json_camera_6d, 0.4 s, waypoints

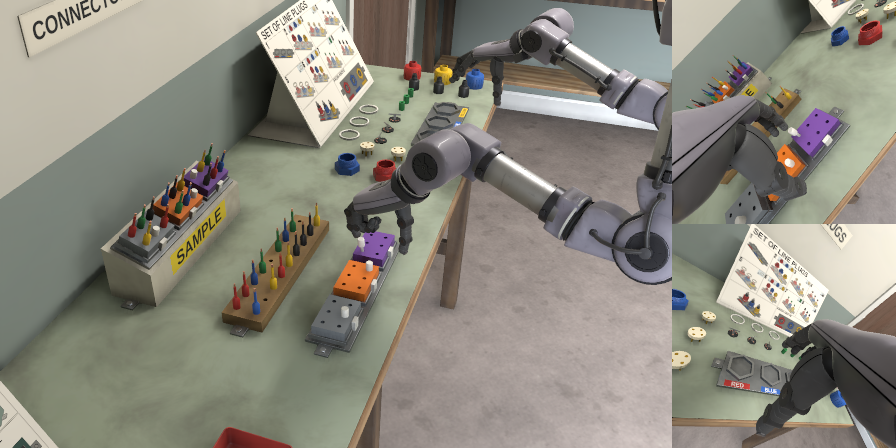R 322 -311 1605, -19 73 65, -74 -54 39, 96, tips 15 -12 123, 26 105 124, 5 106 125, -16 106 122, -40 102 103. L 78 23 1208, 0 83 56, 78 35 -51, 75, tips 15 -2 124, 25 -92 126, 5 -92 125, -11 -40 66, -27 -37 60. Base. Camera 786, 0 -83 -56
{"right": {"position": [0.322, -0.311, 1.605], "rotation": [-0.644, 0.412, -0.645, -0.742, -0.542, 0.394], "gripper": 0.096, "thumb": [0.015, -0.012, 0.123], "index": [0.026, 0.105, 0.124], "middle": [0.005, 0.106, 0.125], "ring": [-0.016, 0.106, 0.122], "little": [-0.040, 0.102, 0.103]}, "left": {"position": [0.078, 0.023, 1.208], "rotation": [0.620, -0.442, 0.649, 0.785, 0.347, -0.514], "gripper": 0.075, "thumb": [0.015, -0.002, 0.124], "index": [0.025, -0.092, 0.126], "middle": [0.005, -0.092, 0.125], "ring": [-0.011, -0.040, 0.066], "little": [-0.027, -0.037, 0.060]}, "base": [0.000, 0.000, 0.000]}

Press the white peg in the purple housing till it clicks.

{"right": {"position": [0.322, -0.310, 1.605], "rotation": [-0.643, 0.410, -0.646, -0.742, -0.541, 0.395], "gripper": 0.096, "thumb": [0.015, -0.012, 0.123], "index": [0.026, 0.105, 0.124], "middle": [0.005, 0.106, 0.125], "ring": [-0.016, 0.106, 0.122], "little": [-0.040, 0.102, 0.103]}, "left": {"position": [0.077, 0.029, 1.218], "rotation": [0.641, -0.432, 0.634, 0.767, 0.358, -0.532], "gripper": 0.075, "thumb": [0.015, -0.002, 0.124], "index": [0.025, -0.091, 0.126], "middle": [0.005, -0.092, 0.125], "ring": [-0.011, -0.040, 0.067], "little": [-0.027, -0.037, 0.059]}, "base": [0.000, 0.000, 0.000]}
